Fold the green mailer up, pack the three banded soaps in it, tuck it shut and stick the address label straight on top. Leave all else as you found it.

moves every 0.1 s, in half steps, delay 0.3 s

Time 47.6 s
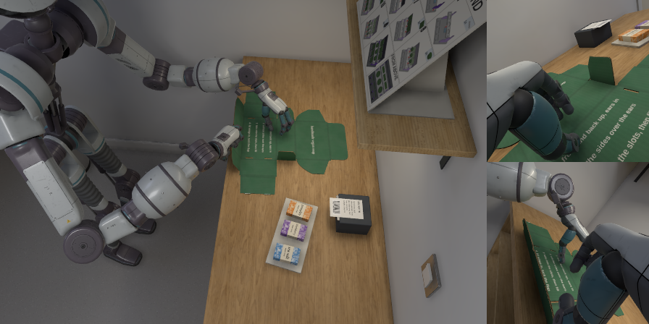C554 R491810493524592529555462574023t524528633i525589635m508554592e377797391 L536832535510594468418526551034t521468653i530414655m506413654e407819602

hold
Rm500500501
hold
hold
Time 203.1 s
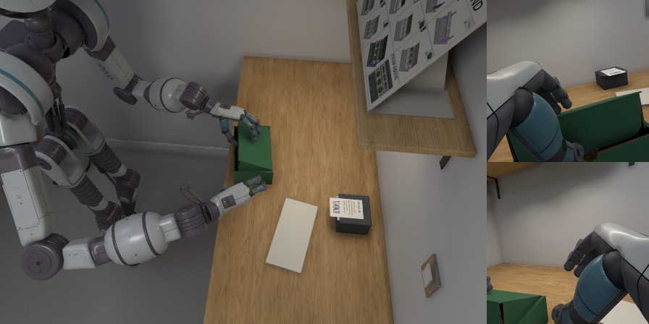C554 R504796443536561570587450499060t521517653i530598655m506598655e353797380 L502811504542581458411546500063t521483653i530401654m505400655e375831593

L493524500501500481500
L492526498500500479500
L494526497500500484500t499503501
Lt498507501
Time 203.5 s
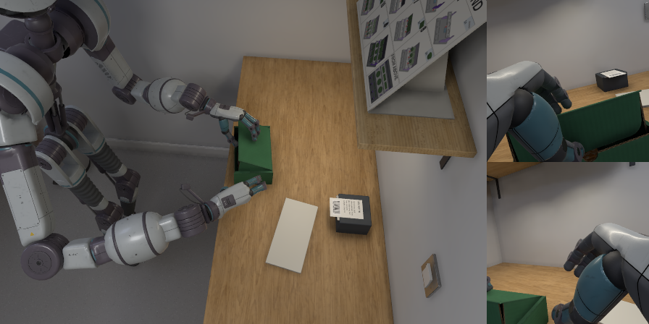C554 R504796443536561570587450499060t521517653i530598655m506598655e353797380 L502812504545579458413550500060t522481653i530401654m506400655e373831593

Lt497511501
L501518497t497514501m499507499
Lt496516501
Lt496518501m499508499
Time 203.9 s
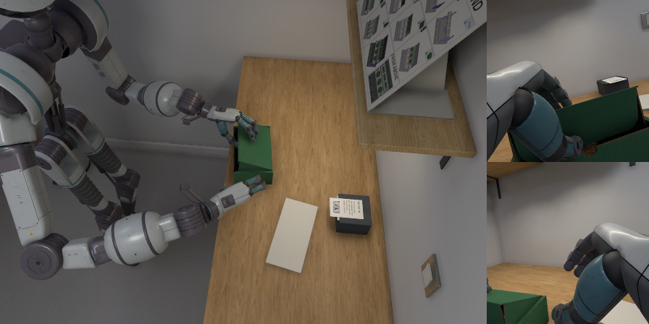C554 R504796443536561570587450499060t521517653i530598655m506598655e353797380 L501813504552574458418557500053t524473653i530401654m506399655e366832593

Lt495519500
Lt495520500m500508498
Lt495521499
Lt494521499
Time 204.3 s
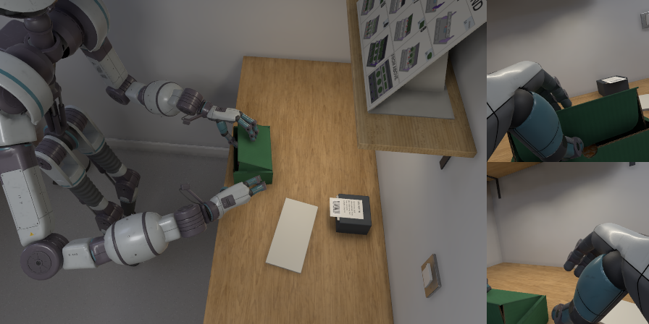C554 R504796443536561570587450499060t521517653i530598655m506598655e353797380 L501813504551575458418557500055t523476653i530401654m506400655e367831593

Lt494521499
hold
Lt493520499
L503522498500500500500t493522498i500498500m500503499
